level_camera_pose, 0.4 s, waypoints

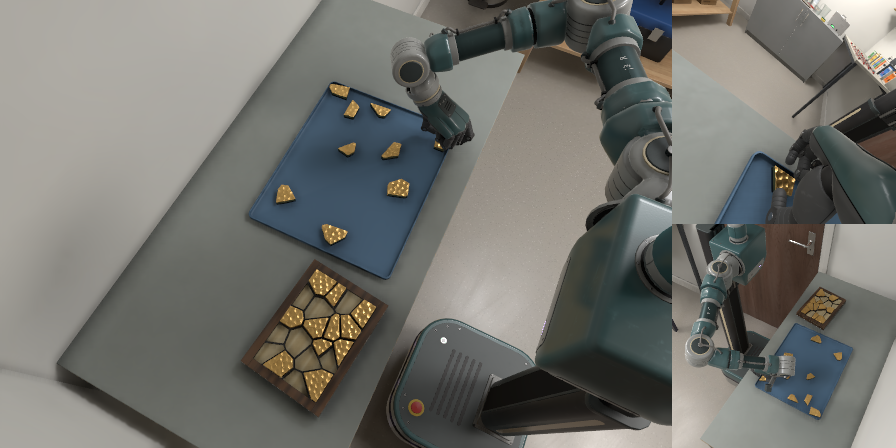R 241 879 616, 0 100 0, 89 0 -46, 18, tips 17 24 107, 17 70 108, 6 43 74, -10 40 66, -21 39 60. Base. Camera 1759, 0 91 42, 100 0 0
R560720404500600500589500454018t500500500i500500500m500500500r500500500l500500500 B500500500

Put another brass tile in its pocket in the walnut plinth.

R560721404500600500589500455018r500500499
